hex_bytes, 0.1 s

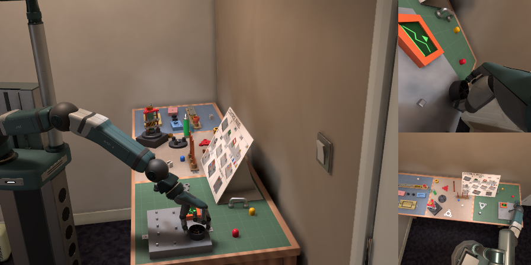R -40 815 1206, 4 93 -36, 99 0 10, 30, tips 14 16 124, 16 78 125, 6 45 62. Base. Camera 867, -1 36 93, 100 4 0

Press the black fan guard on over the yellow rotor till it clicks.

800800800800800800D82800800800800800800800800800800800800
